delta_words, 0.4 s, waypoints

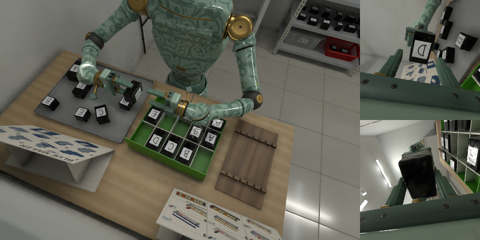R -174 682 520, 93 2 -37, -2 100 2, 56. L -88 678 485, -93 1 37, 1 100 0, 68. Base. Camera 880, 4 87 49, 100 -4 0

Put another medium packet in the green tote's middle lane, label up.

R right 6 up 1 near 2 tipnear 1 cw 1 tipright 2 close 3 L away 1 tipaway 0 B500500500
